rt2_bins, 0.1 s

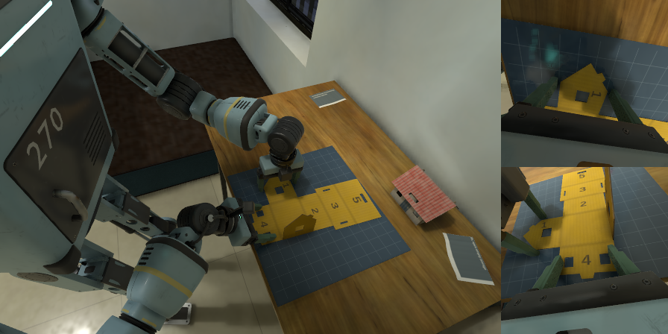R 420 -19 770, 73 25 -64, 32 -95 0, 83. L 474 107 765, 0 2 -100, 98 22 0, 96. Base. Camera 363 -324 1416, 4 61 -79, 100 -6 1

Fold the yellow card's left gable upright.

0 128 128 128 128 128 128 62 128 128 128 128 128 128 31 128 128 128
